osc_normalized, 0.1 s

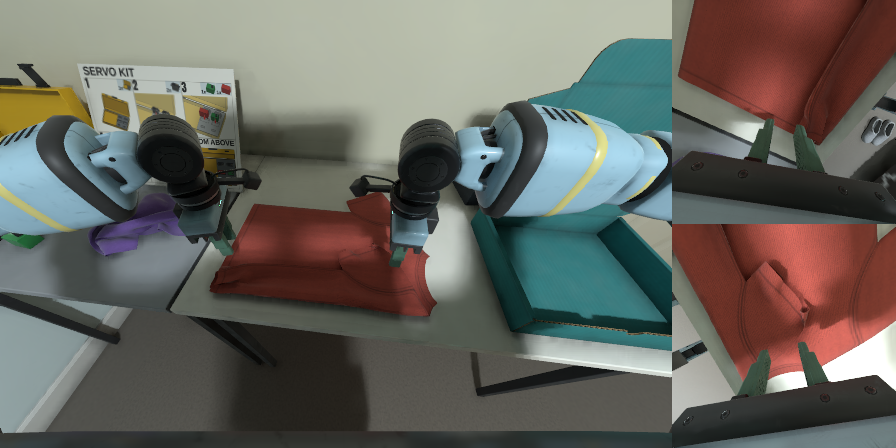R 481 -117 61, -1 -1 -100, 98 -17 -1, 39. L 504 220 59, 0 0 -100, -99 -16 0, 29. Base. Head 0 49. Camera 231 0 425, 66 0 -75, 0 -100 0

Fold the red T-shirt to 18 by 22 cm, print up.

[0.108, 0.002, 0.011, 0.003, -0.006, -0.020, 0.32, 0.078, -0.003, 0.011, 0.006, 0.005, 0.042, 0.48, 0.000, 0.000, 0.000, 0.000, 0.000]
